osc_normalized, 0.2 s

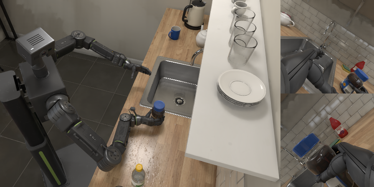R 580 -286 80, 95 30 -9, 30 -95 1, 69, tips 12 -1 105, 17 81 105, 3 79 105, -10 79 102, -23 79 90. L 602 -36 161, -9 -96 -26, -100 9 0, 81, tips 12 23 95, 18 -103 95, 4 -104 97, -10 -104 93, -24 -100 76. Camera 60 -933 1184, 34 57 -75, 88 -48 4

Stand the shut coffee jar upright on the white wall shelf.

[0.005, -0.004, 0.073, 0.008, 0.012, -0.023, -0.34, 0.000, 0.000, 0.000, 0.000, 0.000, 0.000, 0.000, 0.000, 0.000, 0.000, 0.000, 0.000, 0.000, 0.000, 0.000, 0.000, 0.000, 0.000, 0.000, 0.000, 0.000, -1.00, 0.000, 0.000, 0.000, 0.000, 0.000, 0.000, 0.000, 0.000, 0.000, 0.000, 0.000, 0.000, 0.000, 0.000, 0.000]
